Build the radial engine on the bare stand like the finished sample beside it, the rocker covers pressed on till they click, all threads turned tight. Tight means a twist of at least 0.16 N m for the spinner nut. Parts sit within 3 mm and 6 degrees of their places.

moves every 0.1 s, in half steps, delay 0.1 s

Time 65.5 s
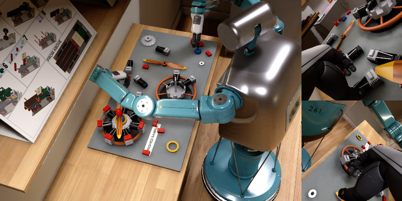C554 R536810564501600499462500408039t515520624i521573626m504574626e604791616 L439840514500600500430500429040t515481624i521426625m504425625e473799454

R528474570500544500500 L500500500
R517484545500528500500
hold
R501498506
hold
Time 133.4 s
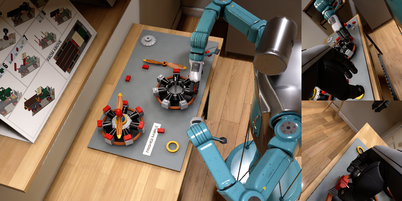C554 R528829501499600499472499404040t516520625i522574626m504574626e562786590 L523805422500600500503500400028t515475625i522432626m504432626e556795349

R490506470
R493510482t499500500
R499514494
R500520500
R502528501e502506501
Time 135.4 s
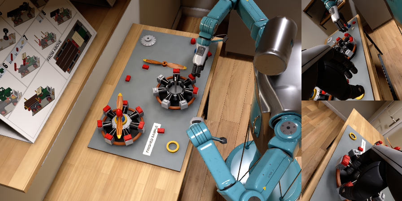C554 R535825524499600499447499415031t515524625i521569625m504570625e586785602 L523805422500600500503500400028t515475625i522432626m504432626e556795349

R537522619501532498500t500496500i500505500m500504500
R538524617501534498500t500500499i500499500m500500501e641508497
R537528616501532498500t500502500i500498500m500498500
R537530616500532500500
R537534616501532498500t500501500
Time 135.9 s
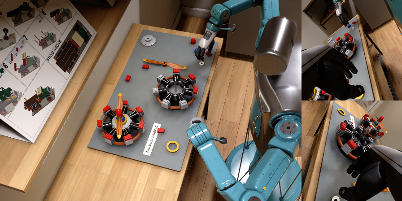C554 R545831555500600499425499434033t515523624i521570625m504571626e623787603 L523805422500600500503500400028t515475625i522432626m504432626e556795349

R534536609503530500500e582506469
R525540581503522500500
R516540549500514500500
R508526523
hold
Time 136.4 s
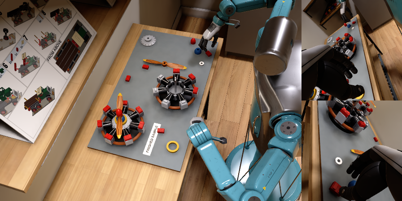C554 R552841576500600499413499451032t515523624i521570625m504570625e642788596 L523806422500600500503500400028t515475625i522432626m504432626e556795349

hold
hold
hold
R498520499501502498500
R498540499
R500546500500502500500
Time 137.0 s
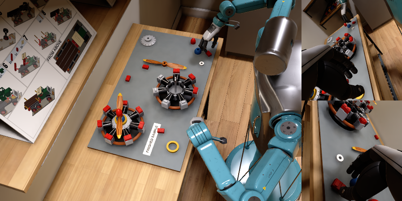C554 R552846576501600500413500451032t515523624i521570625m504570625e641787597 L523806422500600500503500400028t515475625i522432626m504432626e556795349

R502540501t500502500i500497500m500497500
R500528500t500504500i500495500m500495500
R500516500t500504500i500495500m500495500
Rt500504500i500495500m500495500
R500502500t500504500i500495500m500495500
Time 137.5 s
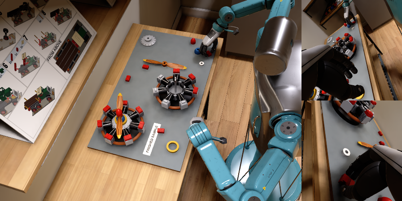C554 R552852576500600500412500452023t515527624i521565625m504565625e641787597 L523806422500600500503500400028t515475625i522432626m504432626e556795349

Rt500504500i500495500m500495500
Rt500504500i500495500m500495500
Rt500502499i500498499m500499499
Rt501510497i500494497m500498498
Rt501518494i500490496m500496497
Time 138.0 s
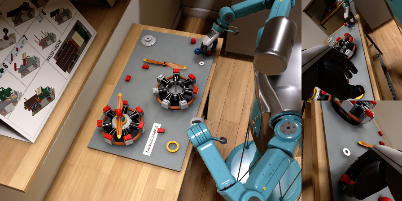C554 R552852576500600500412500452017t515529624i521561625m504561625e641787597 L523806422500600500503500400028t515475625i522432626m504432626e556795349

Rt502520494i500489496m500494498
Ri499489496
R496488495i499488496
R492468487500498500500t501517494e499504502
R478450466500494500500e479508509
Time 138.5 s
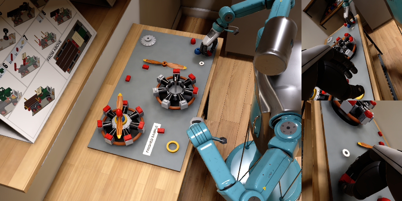C554 R551849575500600500413500451015t515531624i521561625m504561625e640787597 L523805422500600500503500400028t515475625i522432626m504432626e556795349

R458440439500490500500
R445438420500486500500
R439436411500484500500
R440438409500484500500
R439440408500484500500
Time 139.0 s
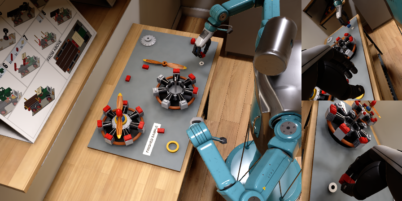C554 R539834558500600500418501442015t515531624i521561625m504561625e625787603 L523805422500600500503500400028t515475625i522432626m504432626e556795349

R439442408500484500500
R437444407499484502500
R437446407499484502500e370478482
R435450406499484502500
R436454404500484500500
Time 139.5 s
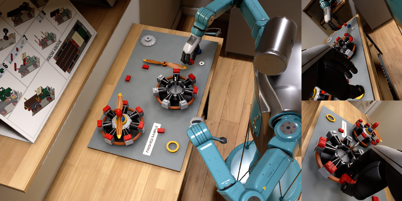C554 R523820533500600500427501431015t515531624i521561625m504561625e591784603 L523805422500600500503500400028t515475625i522432626m504432626e556795349

R435458403500482500500
R433464402499482502500e390470434
R433472399499482502500
R431486398500482503500
R431506398499482502500m501493497
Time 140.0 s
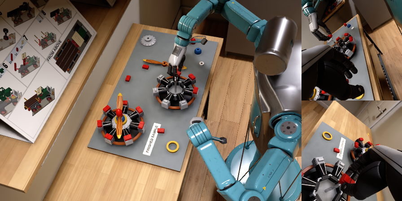C554 R503810505500600501441501419015t515531624i521561625m504561625e555776583 L523806422500600500503500400028t515475625i522432626m504432626e556795349

R440538409499484502500
R453572429499488502500
R469588455500492503500
R484582478e486534482
R495558494e498520499
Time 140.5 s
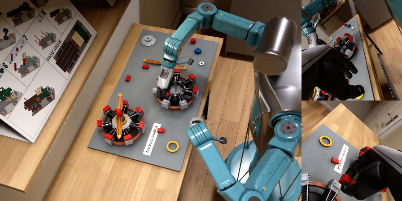C554 R492826488500600501449501414015t515531624i521560625m504561625e543784569 L522806422500600500503500400028t515475625i522432626m504432626e556795349

R500526500
R502508501
hold
hold
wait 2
R500506503498500499500
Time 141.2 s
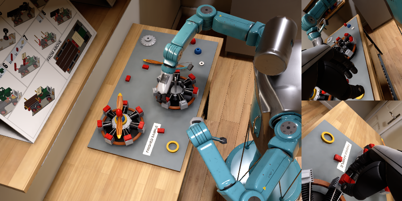C554 R492830488499600501449500414015t515531624i521560625m504561625e543785569 L523806422500600500503500400028t515475625i522432626m504432626e556795349

R499512504
R499514502
R500514500
R500512500
R500510500
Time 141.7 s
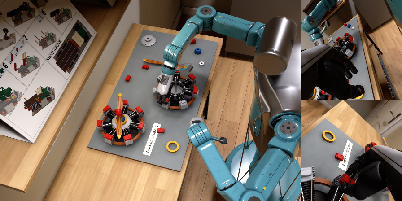C554 R492833488500600500449500414015t515531624i521560625m504561625e543787569 L523806422500600500503500400028t515475625i522432626m504432626e556795349

Rt502517495
hold
hold
R502500501t501509498i500494499m500497499
R502498501t500501500i500501500m500500501
Rt500499500m500501500
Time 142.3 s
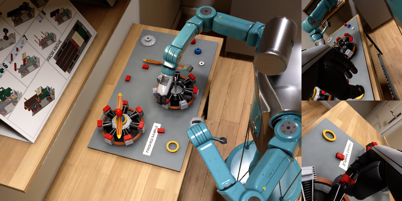C554 R492833488500600500449500414016t515531624i521561625m504561625e543787569 L523806422500600500503500400028t515475625i522432626m504432626e556795349

R499498502t500499499i500501499m500501499
R499494502t500498499i500502499m500502499
R500488500t500497500i500502500m500503500
R500480500499500502500t500496500i500504500m500504500
R500476497t500498500i500504500m500504500
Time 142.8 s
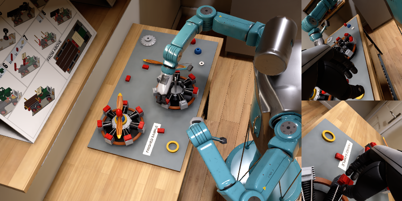C554 R492831488499600500449500414023t515527624i521565625m504565625e544786570 L523806422500600500503500400028t515475625i522432626m504432626e556795349

R493480490t500499500i500503500m500503500
R487490481500500497500
R485500479
R486506482
R491510489
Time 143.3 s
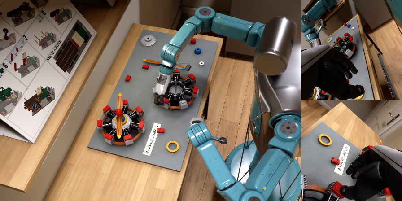C554 R490829485501600499449500414027t515526624i521568625m504568625e541785565 L523806422500600500503500400028t515475625i522432626m504432626e556795349

R498514496i500501500
R500520500
R500526503
R499526502t500499501
hold
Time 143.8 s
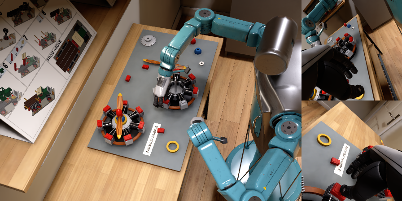C554 R489830484500600499449499414026t515527623i521568625m504568625e541786565 L523805422500600500503500400028t515475625i522432626m504432626e556794349

Rt500497502
R502524501
hold
R500516503t499496501
R500498503
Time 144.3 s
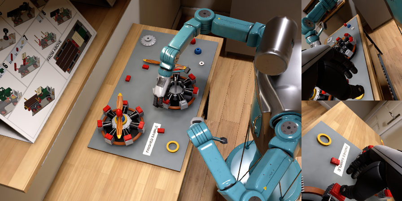C554 R489830484501600500449500414027t515526624i521568625m504568625e540786564 L523806422500600500503500400028t515475625i522432626m504432626e556795349

R493484510500506500500t500494501i500502500m500502500
R481474526499516502500e508478513
R462474549499532502500t500499500
R440486575499550502500t500502499
R427498590500562500500
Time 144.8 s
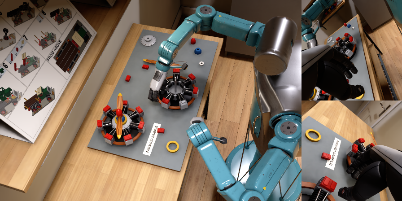C554 R483826491500600500435500424034t515521625i521570625m504570625e542783566 L523805422500600500503500400028t515475625i522432626m504432626e556795349

R422504599500564500500
R422510599500564500500t500501500i500501500
R422514599500566500500t500506499i500498500m500498500e498492496
R422518597502566501500t500500501i500500501m500501500
R423520595502564501500t500499500m500501500
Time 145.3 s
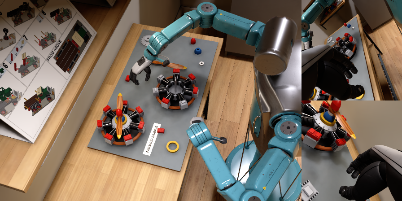C554 R463828517501600499404501473029t515526624i521570625m504569625e544782569 L523805422500600500503500400028t515475625i522432626m504432626e556794349

R424530593502564501500m500501500
R425538592502562501500
R441548573502550501500t500499500
R463554544502532501500
R483546520502514501500
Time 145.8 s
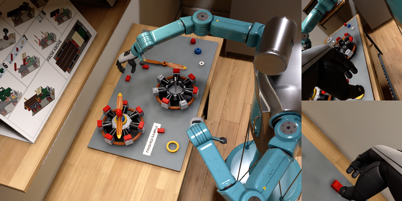C554 R446837539500600499403501524032t515524624i521571626m504570625e539785560 L523806422500600500503500400028t515475625i522432626m504432626e556794349

R494524505502504501500
hold
hold
hold
hold
R500520500
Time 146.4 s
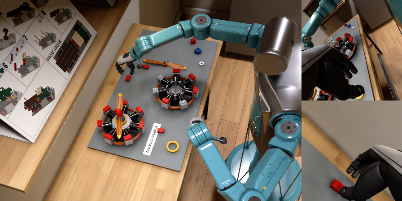C554 R444841541500600500404500528032t515523624i521571626m504570625e537788557 L523806422500600500503500400028t515475625i522432626m504432626e556794349

R500540500
R501548498
R500540500t500503500i500495499m500497500
R500528500t500505500i500493499m500495500
R500516500
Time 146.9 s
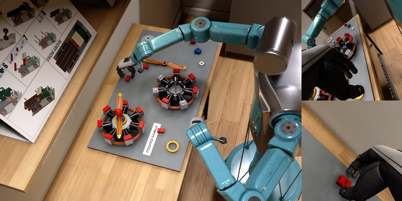C554 R444850540500600500404500527031t515524624i521570626m504570625e537793556 L523806422500600500503500400028t515475625i522432626m504432626e556794349

Rt500504500i500496500m500495500
Rt500504500i500496500m500495500
Rt500504500i500496500m500495500
Rt500501500i500496500m500495500
Rt500503499i500499499m500499499
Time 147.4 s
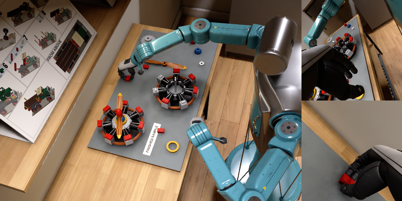C554 R444852540500600500404500527018t515529625i521562625m504562626e537794556 L523806422500600500503500400028t515475625i522432626m504432626e556794349

Rt501511497i499495498m500498498
Rt502519494i499491497m500496498
Rt502520494i499489497m500494498
Ri500488496
Ri500487495m500493497
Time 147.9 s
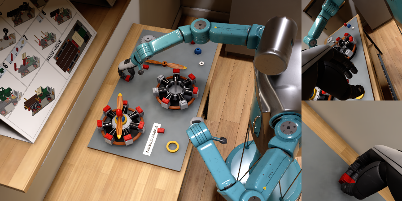C554 R444852540500600500404500527015t516532624i521562625m504562625e537794556 L523806422500600500503500400028t515475625i522432626m504432626e556794349

R501498498t501517494
R505482494500498500500e500482510
R515464486500494500500
R539452464500488500500
R563448442500480500500
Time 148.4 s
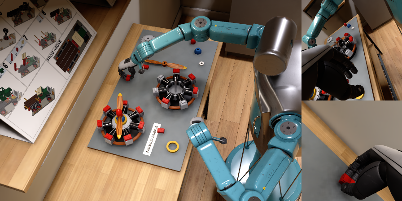C554 R445848539500600500403500526015t515531624i522561625m504562625e538791558 L522806422500600500503500400028t515475625i522432626m504432626e556795349

R575450428500476500500
R578450428500474497500
R577450425500474497500e518468526
R579452426498476499500e513468517
R580456425498476499500e511472513
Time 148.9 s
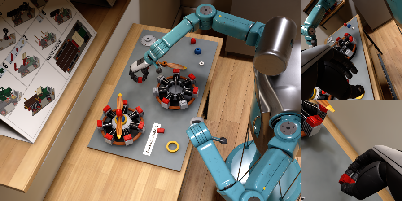C554 R464835522499600500400499505015t515531624i522561625m504562625e544783569 L523806422500600500503500400028t515475625i522432626m504432626e556795349

R575464428500476497500e507480508
R556484444501480498500e503488502
R536506464501488498500
R517512483498494499500
hold
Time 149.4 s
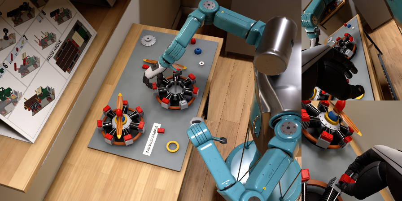C554 R481829506500600500401500487015t515531624i522561625m504561625e545779571 L523805422500600500503500400028t515475625i522432626m504432626e556795349

hold
hold
R499506502500504497500
R498510503498510499500
R498514503
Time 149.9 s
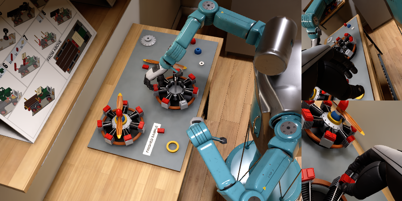C554 R481831506501600499400500490015t515531624i522561625m504562625e545779571 L523806422500600500503500400028t515475625i522432626m504432626e556795349

R500514500
R500512500
R500508500
hold
R500502500
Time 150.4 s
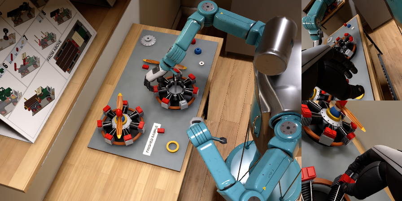C554 R480833506500600499400500491015t515531624i522561625m504562625e545781571 L523806422500600500503500400028t515475625i522432626m504432626e556795349

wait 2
R500498500t501514495i499491497m501495498
Rt500505499i500497499m500498499
Rt500499500i500501500m500501500
R500498500t500499500i500501500
R500494500t500499500i500502500m500502500
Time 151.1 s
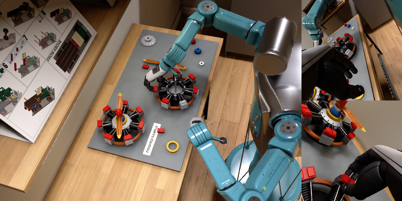C554 R480833506500600499400500491018t515529624i522562625m504563625e545781571 L523806422500600500503500400028t515475625i522432626m504432626e556795349

R500488500t500498500i500502500m500502500
R500480500t500496500i500504500m500504500
R499476502m500504500
R490482500503500500500i500503500
R478492499i499502500
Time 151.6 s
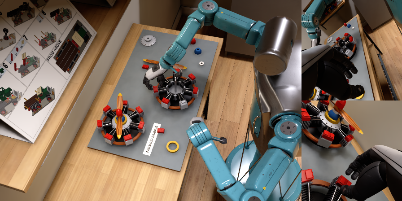C554 R480829506500600499400500491026t515526624i522566625m504567625e545779570 L523806422500600500503500400028t515475625i522432626m504432626e556795349

R474500498m500501500
R476504499i499501500
R486510499
R496514499
R500522500
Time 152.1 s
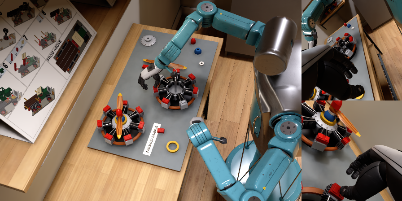C554 R475830506501600500400501491028t515525624i521568625m504568625e543780568 L523806422500600500503500400028t515475625i522432626m504432626e556795349

R500526500t501500500
R499526502
hold
R500526503t503500501
Rt503500501
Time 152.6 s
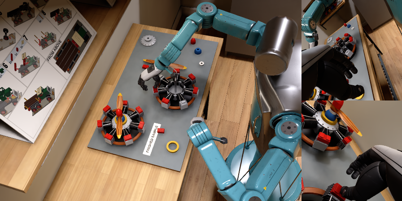C554 R475830506500600500400500491028t513525624i521568625m504568625e543780567 L523806422500600500503500400028t515475625i522432626m504432626e556795349

Rt504500501
R499514504e500496500
R499496504
R497484510499504502500t504492501i500507500m500507500
R497476525500506503500t503489501i500508500m500508500
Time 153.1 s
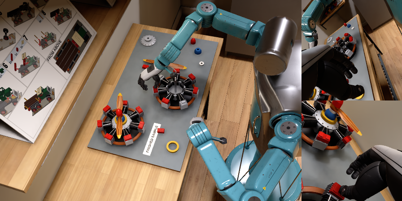C554 R475830506501600500400501491028t516525624i521568625m504569625e543779567 L522806422500600500503500400028t515475625i522432626m504432626e556795349

R494482552502514501500t499500500i500499500m500499500
R487498582500522500500t498505499
R483512604499526502500t497507499
R483518611500528500500e533510544
R483522611500528500500t499493500i500508500m500507500e527506534
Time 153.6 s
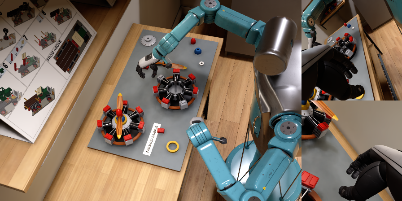C554 R472828525500600500400500508030t515524624i521569625m504569625e548779575 L523806422500600500503500400028t515475625i522432626m504432626e556795349

R482526609500528500500t500493500e525512531
R484530607500528500500e523516527
R485536605500528500500e517516520
R486538587502522501500
R491542556502514501500
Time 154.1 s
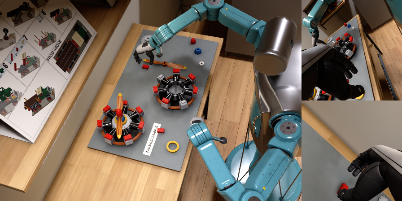C554 R467837555500600499406500534044t515518624i521577625m504576625e555783583 L523805422500600500503500400028t515475625i522432626m504432626e556795349

R496534529500508500500
hold
hold
hold
hold
R500520497502498501500
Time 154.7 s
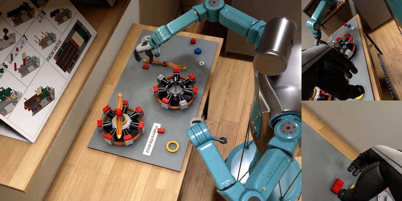C554 R467841559500600499407500537044t515518624i521577625m504576625e555785584 L523805422500600500503500400028t515475625i522432626m504432626e556795349

R500540497
R501548498
R500540500t500503500i500498500m500497500
R500528500t500505500i500496500m500495500
R500516500i500496500
